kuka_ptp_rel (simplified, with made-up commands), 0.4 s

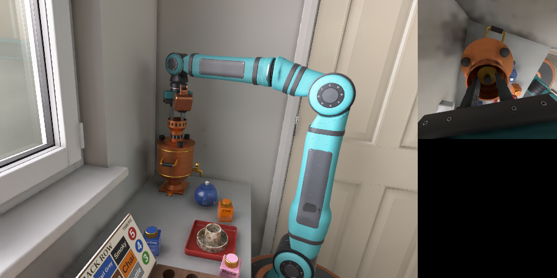R joints -7 -4 95 0 90 -139, 609 65 312, 0 0 -100, -56 -83 0, 32. Camera -66 806 558, 54 -79 -30, -81 -58 8

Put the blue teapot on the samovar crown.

PTP_REL {A1 -0.24, A2 -1.58, A3 -3.02, A4 0.00, A5 4.68, A6 2.84}
